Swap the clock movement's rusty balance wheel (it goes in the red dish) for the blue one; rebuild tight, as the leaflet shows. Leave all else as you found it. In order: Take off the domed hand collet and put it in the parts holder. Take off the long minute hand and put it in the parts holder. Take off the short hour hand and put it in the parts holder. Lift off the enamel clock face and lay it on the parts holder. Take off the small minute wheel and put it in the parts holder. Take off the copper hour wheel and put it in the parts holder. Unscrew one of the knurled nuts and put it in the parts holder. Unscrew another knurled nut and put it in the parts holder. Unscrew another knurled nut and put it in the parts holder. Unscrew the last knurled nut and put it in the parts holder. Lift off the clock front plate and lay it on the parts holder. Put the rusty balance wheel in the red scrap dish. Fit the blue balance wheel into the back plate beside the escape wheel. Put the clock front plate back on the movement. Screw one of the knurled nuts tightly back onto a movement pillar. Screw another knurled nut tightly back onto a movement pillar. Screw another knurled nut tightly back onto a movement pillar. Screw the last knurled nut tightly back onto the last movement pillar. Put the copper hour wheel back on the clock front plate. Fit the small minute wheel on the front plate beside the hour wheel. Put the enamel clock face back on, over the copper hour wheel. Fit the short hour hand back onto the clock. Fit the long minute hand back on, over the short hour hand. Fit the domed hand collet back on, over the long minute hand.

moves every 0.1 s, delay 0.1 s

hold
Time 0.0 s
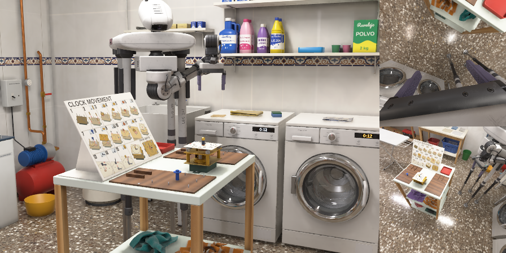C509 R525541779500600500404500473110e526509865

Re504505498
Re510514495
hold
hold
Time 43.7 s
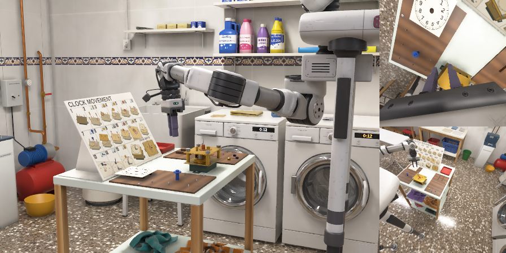C509 R494570627506600497480505598025e528523548

R557501522504540503500
R548506519503534502500
R537512515502526502500
R522519509502516501500
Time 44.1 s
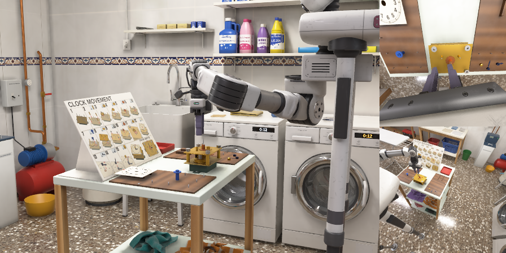C509 R515571635501600499531501595025e527526548

R510522504501507500500
R502518501
R500511500
R500505500
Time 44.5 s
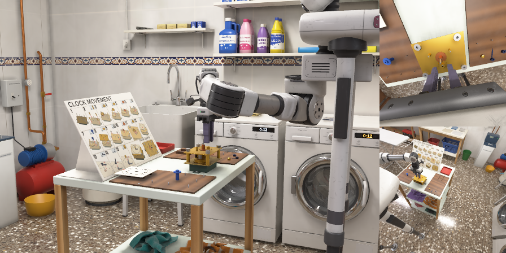C509 R519578637500600500540500592025e526530548

hold
hold
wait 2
R500505500
R500509500
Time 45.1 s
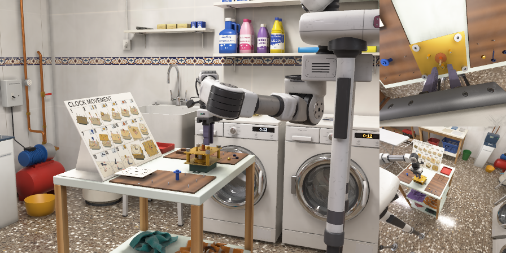C509 R519579637500600500540500592025e526531547

R500510499
R500508499
R500505500
hold
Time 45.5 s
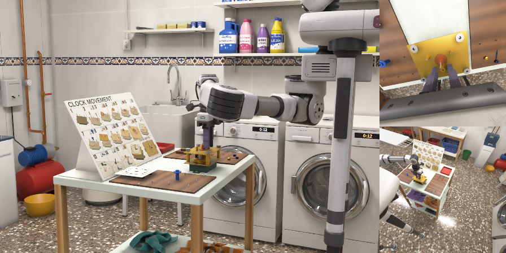C509 R519583637500600500540500592025e526533547

hold
R500500500500500500476
hold
hold
hold
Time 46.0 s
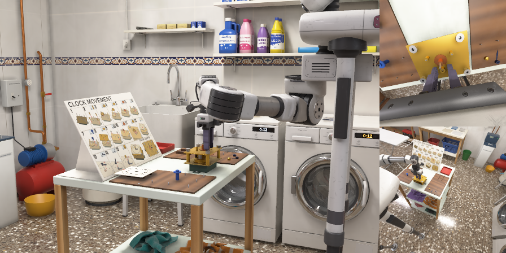C509 R519583637500600500540500592012e526533547

hold
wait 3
R500496500
R500492500
R500485500
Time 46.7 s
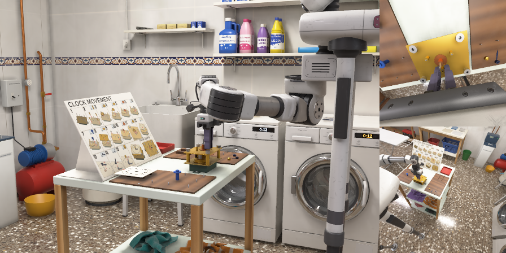C509 R519582637500600500540500592011e526532547

R500479501
R500476502
R501479506
R501487517
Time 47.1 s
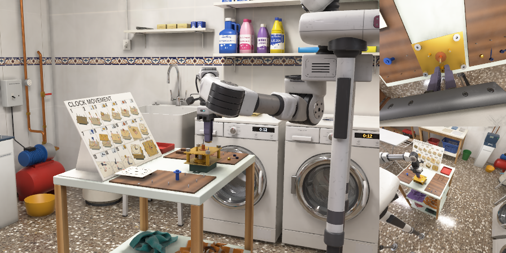C509 R519574637500600500540500592011e526527549

R501496530
R501508542
R502518550
R502531553
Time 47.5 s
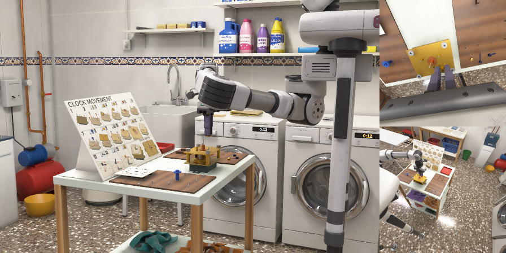C509 R520574651500600500540500592011e517525564

R502541553
R502546547
R501545539
R501535525
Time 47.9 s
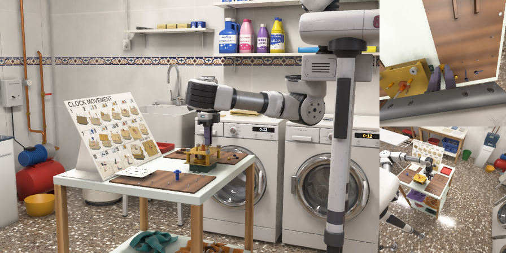C509 R520590671501600500540500592011e509532583

R500525513
R500514504
R500508501
R500503500
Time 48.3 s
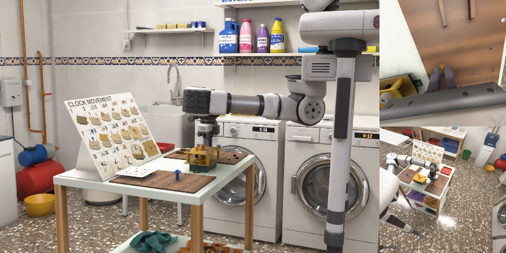C509 R520599676501600500540499592011e508535587

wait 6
R500501499500500500513
hold
hold
R500501500
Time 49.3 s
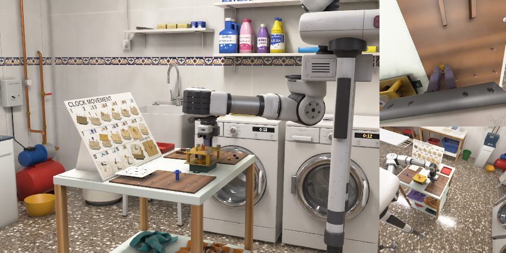C509 R520600676500600501540499592012e508536586

hold
hold
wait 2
R500494500
R500485500
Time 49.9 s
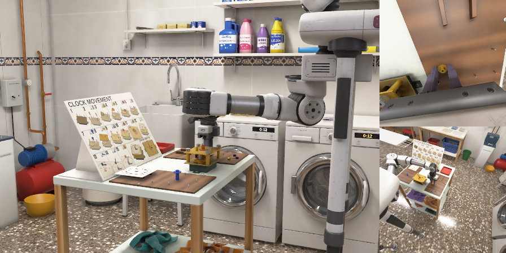C509 R520600676501600501540499592024e508535586

R500469498
R499456494
R497449480
R494452464
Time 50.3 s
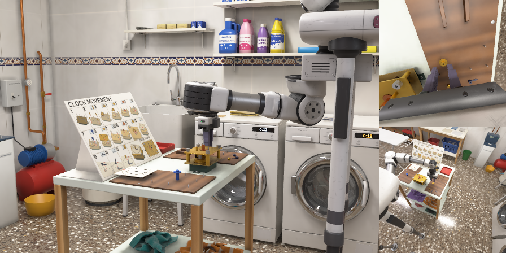C509 R520586674500600501540499592024e510527582

R492465449
R490480441
R490493440
R491499446
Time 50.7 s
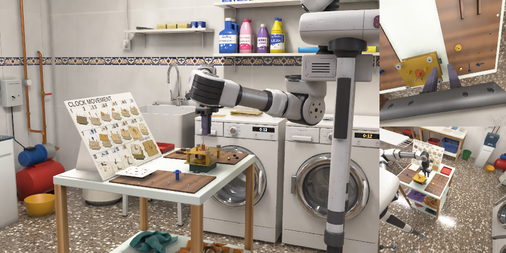C509 R517573653500600501540499592024e519525560

R494501461
R496500477
R499501490
R499502496
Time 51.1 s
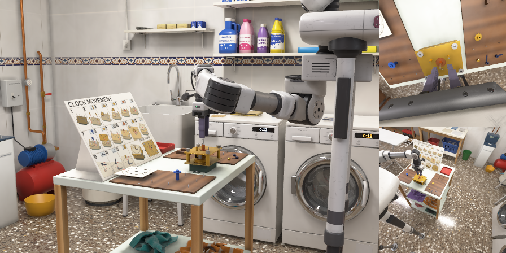C509 R515573639500600501540499592024e525527550

R500509499
R500516500
R500520500
R500520500
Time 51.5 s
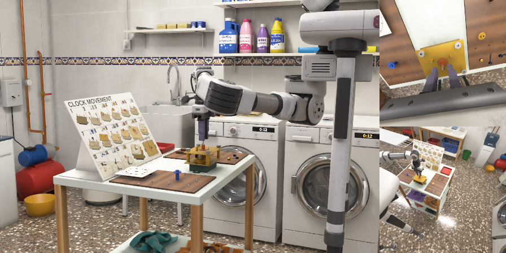C509 R515578639500600500540500592024e525530550

R500515500
R500510500500500500476
hold
hold
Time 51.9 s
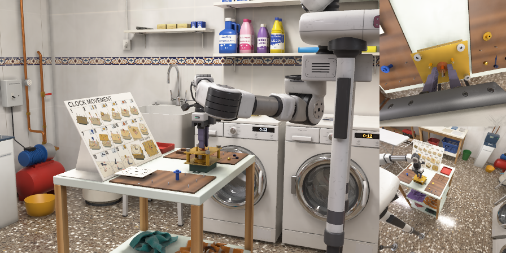C509 R515583639500600500540500592024e525532549

hold
hold
hold
hold
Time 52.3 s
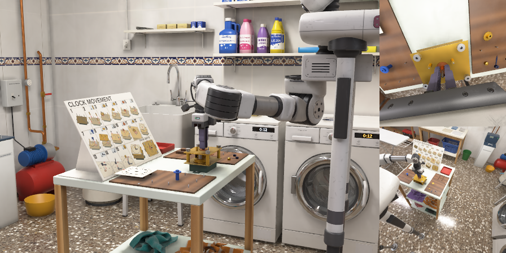C509 R515583639500600500540500592011e525532549

hold
R500497500500501500500
R500493500500503500500
R500488500500504500500
R500484500500505500500
R500482500500506500500
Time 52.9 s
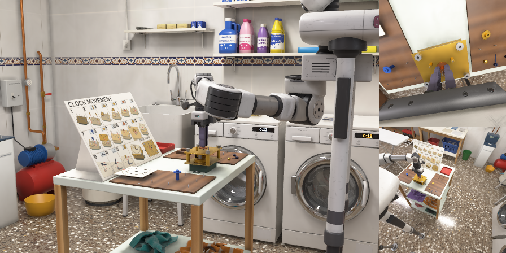C509 R515580639500600501544499590011e525530550

R500482500500506500500
R500482501500506500500
R500483501500506500500
R501488504500506500500
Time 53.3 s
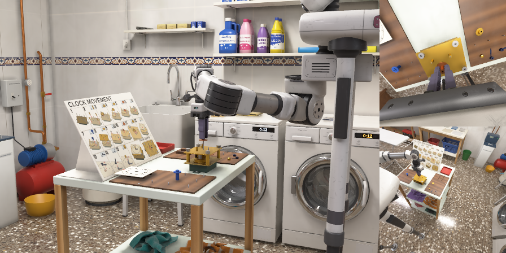C509 R515572639500600501551500586011e525527550

R503494511500506500500
R506498524500507500500
R508500536500506500500
R510502545500506500500
